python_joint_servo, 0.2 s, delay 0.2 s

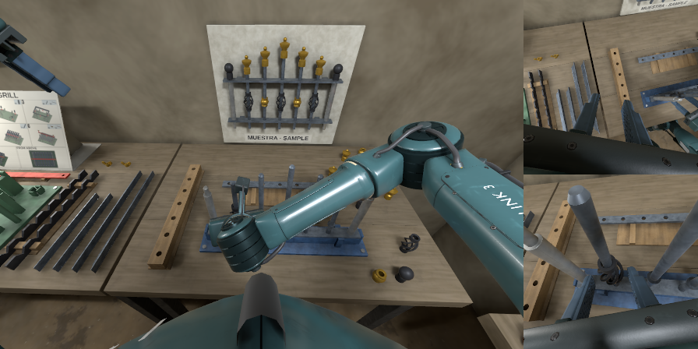R joints 85 6 -110 117 -149 87 108, 405 61 134, 70 16 -70, 24 -97 1, 48. L joints 125 69 -96 92 -76 91 -1, 488 375 422, 39 -19 -90, -44 -90 0, 33. Torso joints 424. Base. Head 0 43. Camera 112 0 556, 73 0 -69, 0 -100 0
right.servo_j([1.483, 0.108, -1.919, 2.046, -2.604, 1.513, 1.879])
right.gripper.move(0.048)
left.servo_j([2.183, 1.203, -1.673, 1.597, -1.319, 1.583, -0.018])
left.gripper.move(0.033)
torso.move(0.424)
base.move(0.000, 0.000, 0.000)
head.move(-0.002, 0.755)

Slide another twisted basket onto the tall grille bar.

right.servo_j([1.603, 0.124, -1.737, 2.178, -2.398, 1.656, 1.860])
left.servo_j([2.180, 1.207, -1.674, 1.603, -1.321, 1.578, -0.017])
torso.move(0.426)
